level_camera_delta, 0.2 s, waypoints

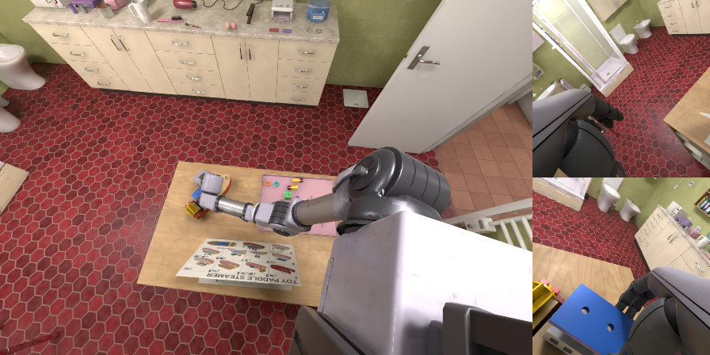R -293 860 341, -1 100 0, -76 -1 66, 52, tips 15 12 124, 23 79 125, 5 79 125, -12 43 56, -28 40 51. L -181 282 -306, 0 100 0, 94 0 -35, 96, tips 15 12 123, 26 -105 124, 5 -106 125, -16 -106 122, -40 -102 103. Base. Head -69 65. Camera 980, 0 91 42, 100 0 0

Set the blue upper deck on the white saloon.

R499500500500500500485t505542488i498479496m500480494r500500500l500500500 L500500500 B500500500 E500500
